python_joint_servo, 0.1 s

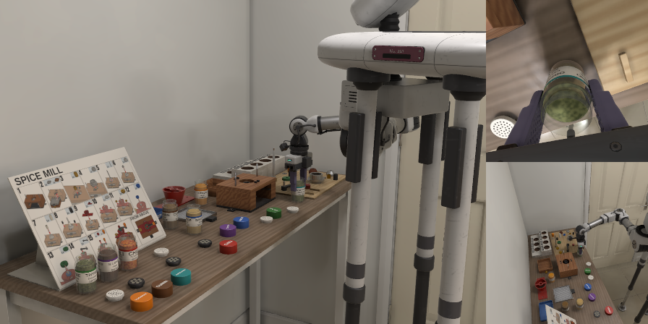R joints 78 93 -97 115 -89 83 -155, 655 -161 56, 0 0 -100, 19 -98 0, 48. Torso joints 688. Base. Camera -771 1249 620, 76 -61 -23, -63 -78 0
arm.servo_j([1.368, 1.629, -1.685, 2.004, -1.561, 1.441, -2.703])
arm.gripper.move(0.048)
torso.move(0.688)
base.move(0.000, 0.000, 0.000)

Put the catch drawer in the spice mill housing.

arm.servo_j([1.368, 1.630, -1.684, 2.005, -1.560, 1.441, -2.703])
arm.gripper.move(0.066)
